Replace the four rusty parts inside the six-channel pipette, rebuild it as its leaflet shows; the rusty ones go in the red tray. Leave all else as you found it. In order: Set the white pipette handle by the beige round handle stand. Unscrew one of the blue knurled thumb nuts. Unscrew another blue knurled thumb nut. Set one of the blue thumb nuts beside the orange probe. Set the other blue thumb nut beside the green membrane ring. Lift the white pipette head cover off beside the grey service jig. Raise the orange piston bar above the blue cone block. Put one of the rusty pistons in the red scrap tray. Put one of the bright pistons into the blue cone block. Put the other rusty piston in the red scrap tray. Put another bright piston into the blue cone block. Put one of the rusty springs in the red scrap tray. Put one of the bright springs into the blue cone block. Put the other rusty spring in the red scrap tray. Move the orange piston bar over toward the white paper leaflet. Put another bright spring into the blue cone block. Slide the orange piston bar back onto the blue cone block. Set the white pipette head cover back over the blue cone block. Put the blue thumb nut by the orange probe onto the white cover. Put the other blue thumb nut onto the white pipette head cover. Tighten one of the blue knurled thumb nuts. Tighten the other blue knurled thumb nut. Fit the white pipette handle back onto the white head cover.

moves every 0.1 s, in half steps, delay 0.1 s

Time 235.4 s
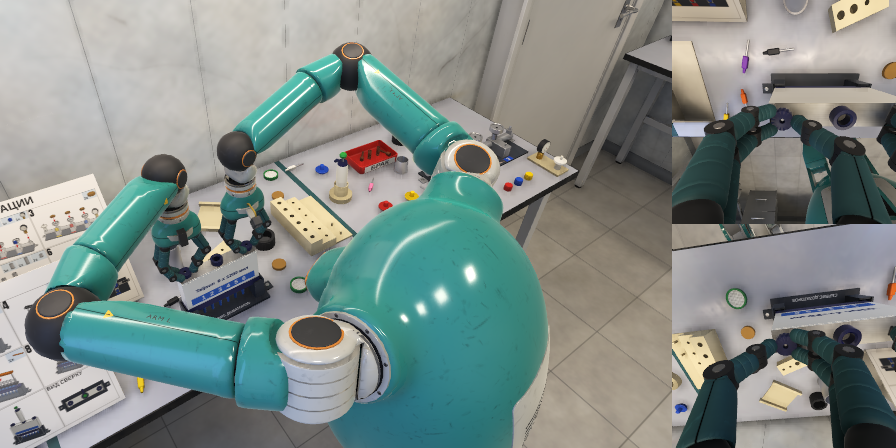C543 R462690439500600500407500464014t500484645i512514646m488515646e514610489 L434689420500600500593500537014t500516645i512484647m488486646e421635346

R499498498500606500500i500490496 L502500499500608500500
R499498498500600500500 L502500499499600498500
R499498498500562500500 L502500499499562498500
R499498498500522500500
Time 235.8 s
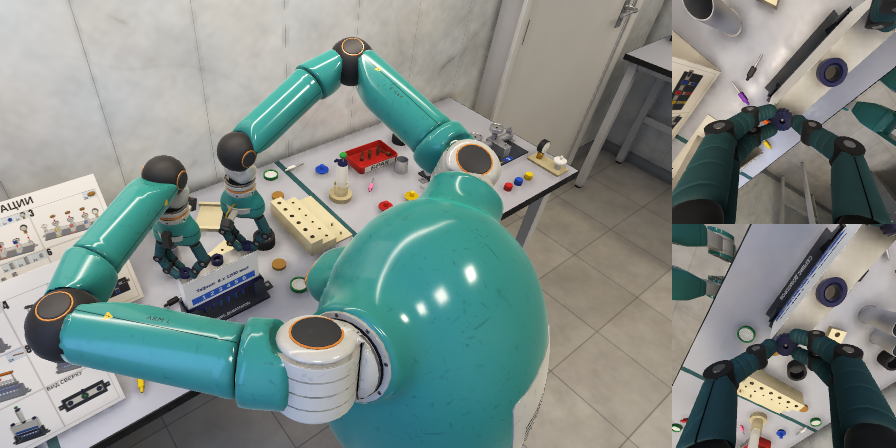C543 R462690439500600500407500536013t500484645i512514646m488515646e514607488 L434690420500600500593500464014t500516645i512484647m488486646e421635346

hold
hold
Rt500512495i500492497m500492497 Lt500489496i500512496m500509497
R498498501501496502500t500504498i500497499m500497499 L501500502500496500500t500496499i500504499m500503499
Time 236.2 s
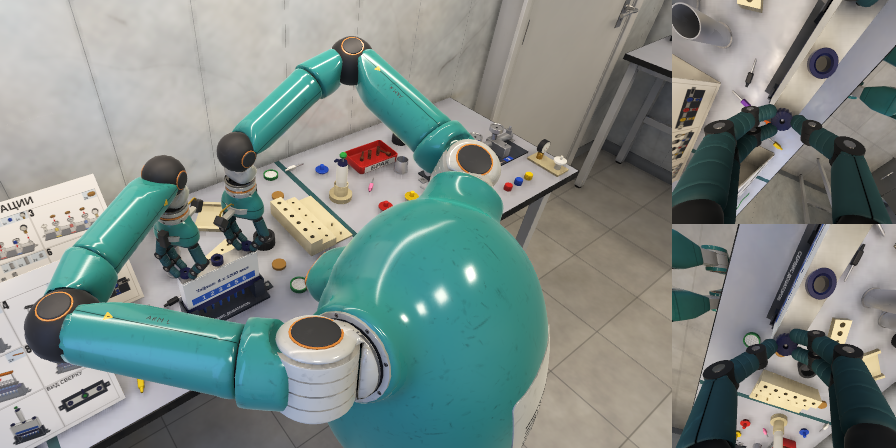C543 R462690439501600500408500540013t500484645i512514646m488516646e514607488 L434690420500600500592500460014t500516645i512484647m488486646e421635346

R498498501500482500500t500499500i500501500m500501500 L501500502500482500500t500501500i500499500m500499500
R500498500500464500500t500498500i500502500m500502500e501502502 L503500501500464500500t500502500i500498500m500498500
R500500500500434500500t500497500i500503500m500504500 L501500502500434500500t500503500i500497500m500497500
R499500503500408500500t500497500i500504500m500504500e501512506 L501500502501408502500t500503500i500497500m500497500
